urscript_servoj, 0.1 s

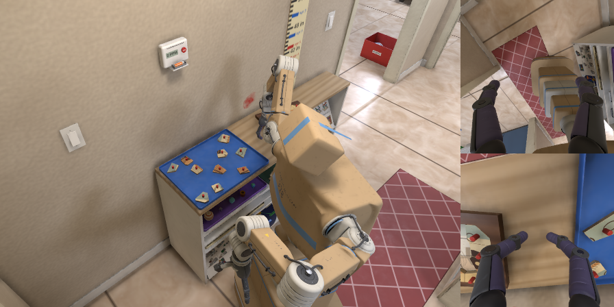R joints 32 142 -113 118 -14 15 56, -63 -613 62, 0 0 -100, 98 21 0, 31, tips 0 -24 146, 0 23 147. L joints 119 25 -98 112 -83 22 -93, 369 162 182, 1 0 -100, 0 -100 0, 126, tips 0 75 146, 0 -74 147. Torso joints 416. Base. Camera 574 629 1286, -24 -67 -70, -95 32 1
servoj([0.5664, 2.4698, -1.9670, 2.0607, -0.2474, 0.2637, 0.9713]) # right
rq_move(192) # right
set_thumb([0.000, -0.024, 0.146]) # right
set_index([0.000, 0.023, 0.147]) # right
servoj([2.0686, 0.4347, -1.7047, 1.9473, -1.4538, 0.3841, -1.6307]) # left
rq_move(0) # left
set_thumb([0.000, 0.075, 0.146]) # left
set_index([0.000, -0.074, 0.147]) # left
set_torso([0.416])
set_base([0.000, 0.000, 0.0000])

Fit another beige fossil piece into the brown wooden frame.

servoj([0.5072, 2.4228, -1.7500, 2.1235, -0.3272, 0.2134, 1.1565]) # right
rq_move(191) # right
set_thumb([0.000, -0.025, 0.145]) # right
set_index([0.000, 0.024, 0.147]) # right
servoj([2.0687, 0.4354, -1.7039, 1.9484, -1.4537, 0.3849, -1.6302]) # left
set_base([0.000, 0.000, 0.0002])
